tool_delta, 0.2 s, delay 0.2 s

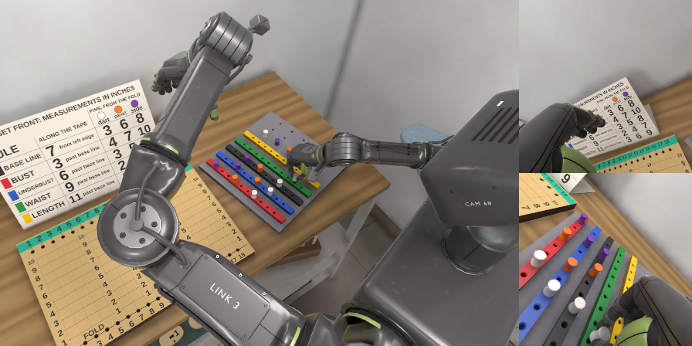R 169 926 674, -1 100 1, -74 -1 68, 1, tips 15 35 124, 17 58 125, 7 45 62, -11 43 56, -22 41 51. L -93 559 582, 0 100 0, 74 0 -67, 96, tips 15 12 123, 21 -106 124, 4 -106 125, -13 -107 122, -28 -104 102. Base. Camera 988, 6 81 59, 100 -7 0

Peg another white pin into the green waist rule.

R499499516500500500499t502517494i502484493m500500500r500500500l500500500 L500500500 B500500500
